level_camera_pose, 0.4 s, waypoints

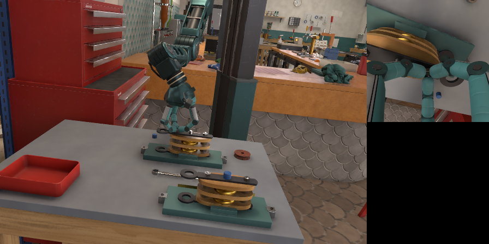R 10 338 881, -1 100 0, -97 -1 25, 8, tips 0 -12 135, 11 6 135, -11 6 136. Base. Camera 1277, 3 33 94, 100 -10 0
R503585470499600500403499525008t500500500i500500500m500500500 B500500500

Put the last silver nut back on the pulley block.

R503585470500600500465500594000t500508495i490494492m511494492
